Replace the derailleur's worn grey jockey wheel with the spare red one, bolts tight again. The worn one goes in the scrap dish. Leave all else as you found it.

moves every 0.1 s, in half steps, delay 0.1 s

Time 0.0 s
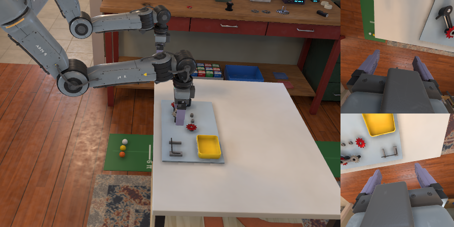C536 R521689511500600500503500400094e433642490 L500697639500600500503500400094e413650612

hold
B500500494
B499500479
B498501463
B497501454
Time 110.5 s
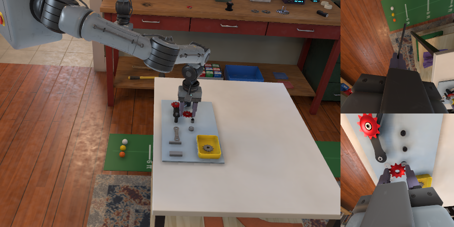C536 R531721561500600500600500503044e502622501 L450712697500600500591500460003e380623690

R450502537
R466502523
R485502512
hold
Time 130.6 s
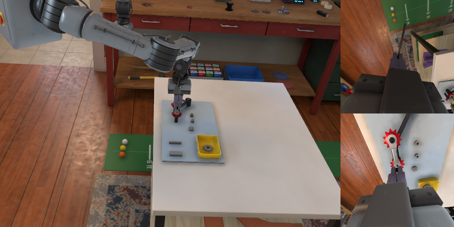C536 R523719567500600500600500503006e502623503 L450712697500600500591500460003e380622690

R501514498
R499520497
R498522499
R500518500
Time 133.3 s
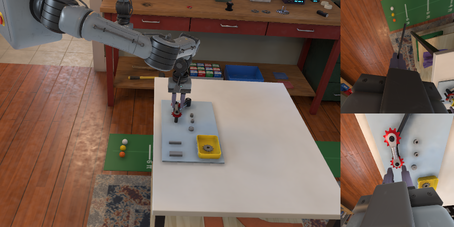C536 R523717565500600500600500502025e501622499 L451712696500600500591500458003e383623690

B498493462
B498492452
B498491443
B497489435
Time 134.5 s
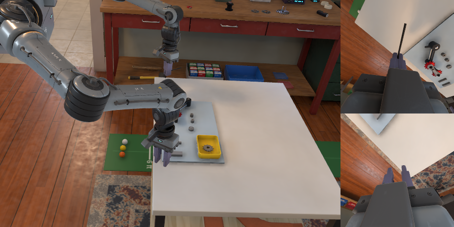C536 R503717469500600500585500447025e447622425 L515712618500600500554500416003e456623648

B498491444
B498492453
B498494463
B499496474
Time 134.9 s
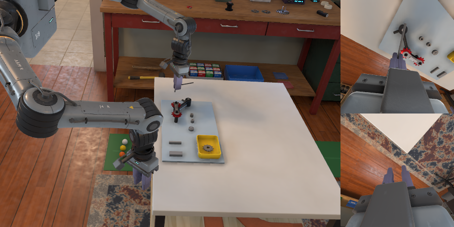C536 R488717446500600500575500434025e427622412 L523712591500600500539500408003e470623632

B499497485
hold
hold
hold
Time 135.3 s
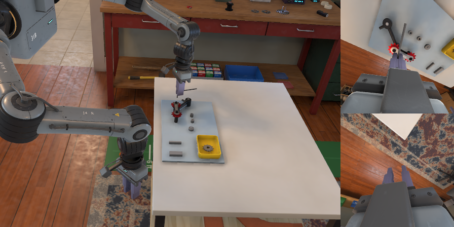C536 R484717441500600500573500431025e424622410 L525712584500600500536500407003e472623629

hold
hold
L497514505500480500500
L496526512500462500500
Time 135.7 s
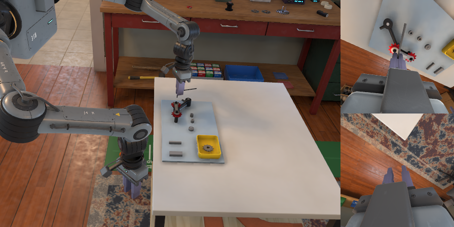C536 R484717441500600500573500431025e424622410 L525712584500600500537500407003e471623629

L495532513500456500500
L499528511500460500500
L501520507500478500500
L499510502500498500500
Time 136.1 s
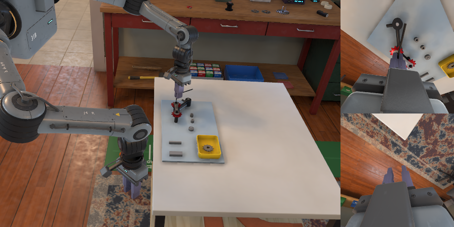C536 R484717441500600500573500431025e424622410 L524718587500600500562500421003e470627630

L501506498500514500500
L501506498500524500500
L501504498500518500500
hold
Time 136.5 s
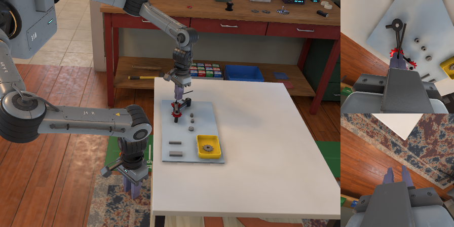C536 R484717441500600500573500431025e424622410 L524720587500600500556500417003e470628629

hold
L500502496500546500500
L502502492500594500500
L501502489500612500500e513474488
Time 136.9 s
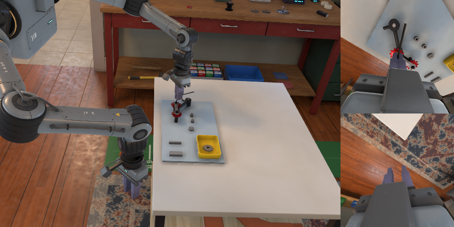C536 R484717441500600500573500431025e424622410 L525720586500600500532500405003e471626628

L499502488500612500500
L497502489500612500500
L496502491500612500500
L493502492498612499500
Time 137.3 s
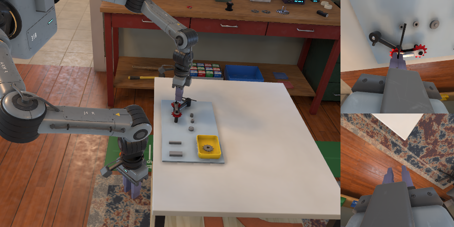C536 R484717441500600500573500431025e424622410 L524720584500600500450500413003e473621626

L493502492498612499500e508476497
L492502494500612500500
L491502495500612500500
L490502497500612500500
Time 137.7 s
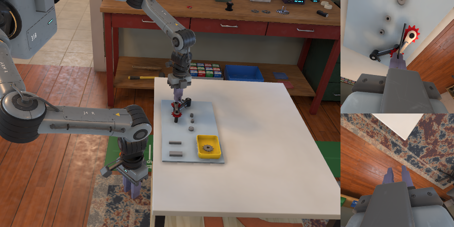C536 R484717441500600500573500431025e424622410 L523720583500600500405500470003e474617626

L491502500500612500500
L490502502500612500500e504468497
L492502503500612500500e505468494
L493502505500612500500
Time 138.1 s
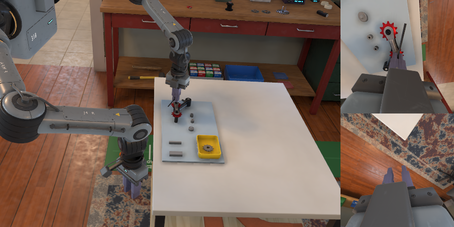C536 R484717441500600500573500431025e424622410 L521720584500600500420500560003e475610625

L495502506500612500500
L496502507500612500500e501482498
L498502508500612500500e500498504
L501502507500612500500e497500505
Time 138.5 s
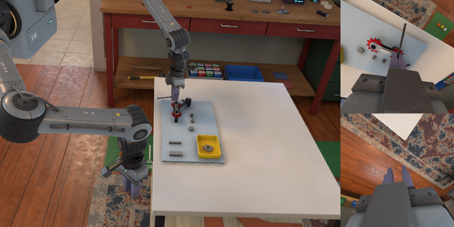C536 R484717441500600500573500431025e424622410 L520720585500600500493500600003e475606626

L503502508500612500500e502500501
L504502506500612500500e499500502
L506502505500612500500e499506502
L507502504500612500500e497504501
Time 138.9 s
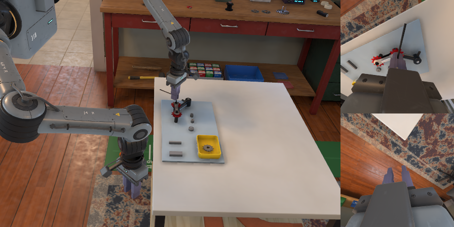C536 R484717441500600500573500431025e424622410 L521720587500600500570500571003e475606626

L508502502500612500500e499502497
L509502500500612500500e500504496
L509500500500602500500e503494490
L505494498e503492495
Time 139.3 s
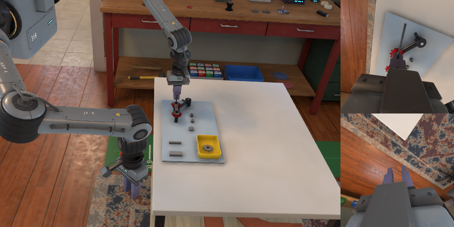C536 R484717441500600500573500431025e424622410 L522720588500600500600500496003e476606625

L498490499500496500500
L494490499498440499500
L491496500500400500500
L489500499500384500500
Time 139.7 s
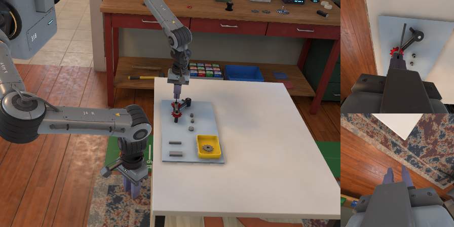C536 R484717441500600500573500431025e424622410 L522719588500600500599500512003e475608628

L492500494500384500500
L495500493500384500500
L495500493500382500500
L496500491500382500500
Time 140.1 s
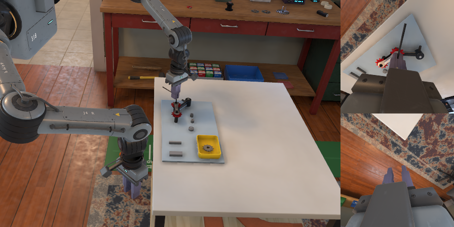C536 R484717441500600500573500431025e424622410 L520719587500600500563500578003e473613630

L498500490500384500500e496520500
L501500489500384500500e502512492
L503500490500382500500e498516495
L505502491500382500500e496524495
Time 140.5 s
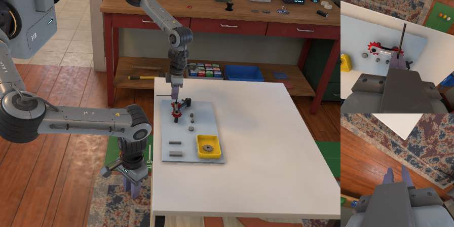C536 R484717441500600500573500431025e424622410 L520719584500600500469500595003e472618630

L505502494500382500500e496524494
L507500495500382500500e496524494
L509498496500384500500e496520494
L510500498500384500500e498520490
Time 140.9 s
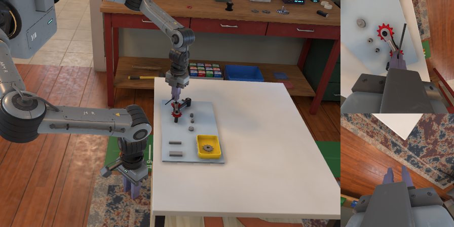C536 R484717441500600500573500431025e424622410 L521719583500600500406500535003e471623629

L511500501500382500500e497520492
L510500503500382500500e501508494
L509500505500384500500e500504496
L509498505500384500500e499504497
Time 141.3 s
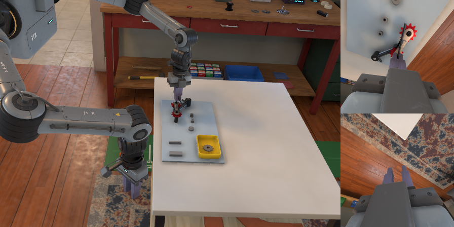C536 R484717441500600500573500431025e424622410 L523719583500600500414500450003e471626627

L505500507500382500500e500502500
L503502511500382500500e501496503
L502500510500382500500e497498505
L500500509500382500500
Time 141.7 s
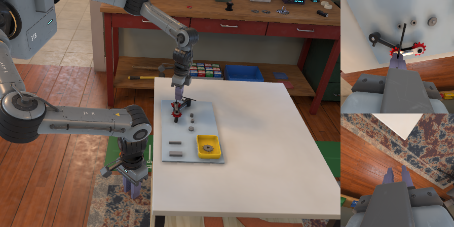C536 R484717441500600500573500431025e424622410 L525719585500600500485500401003e471626628

L498500508500392500500
L496502507500432500500
L499502502
L500504500
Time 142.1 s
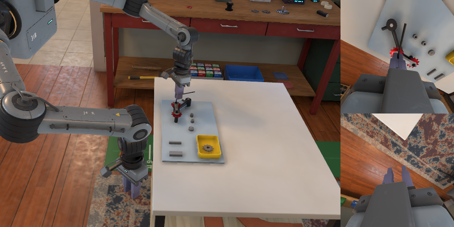C536 R484717441500600500573500431025e424622410 L524719587500600500547500411003e470629629

L501506498500506500500
L501506498500516500500
L501506498500524500500
L501506498500518500500
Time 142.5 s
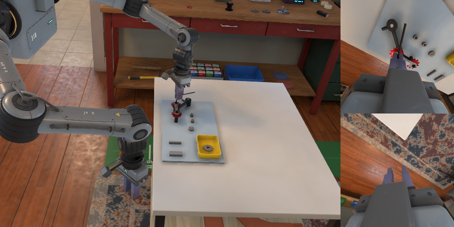C536 R484717441500600500573500431025e424622410 L525720587500600500542500409003e470629628

hold
hold
L500502496498548499500
L500502491498598499500
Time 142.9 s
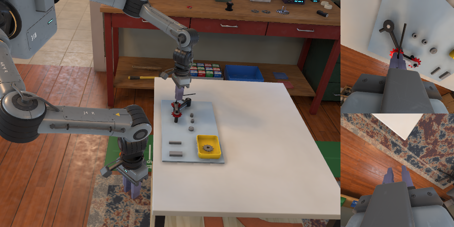C536 R484717441500600500573500431025e424622410 L525720586500600500530500405003e470628628

L499502488500616500500e511476492
L497502489500616500500e510472494
L494502490500616500500
L494502490500616500500
